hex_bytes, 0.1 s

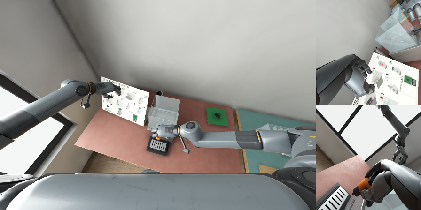R 6 637 224, -28 94 18, -95 -31 11, 32, tips 16 21 124, 26 69 125, 6 70 125, -13 40 64. L -267 518 438, 7 94 32, -87 22 -45, 30, tips 16 -23 123, 26 -70 125, 6 -70 125, -13 -40 66. Base. Head 0 55. Camera 841, 0 82 57, 100 0 0

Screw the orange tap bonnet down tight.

7F98097FD858751A28D1D7FC80C8078007E68068007EF8078008007F1800800800800800800AE8800800800800800800800800800800800800800800800800800
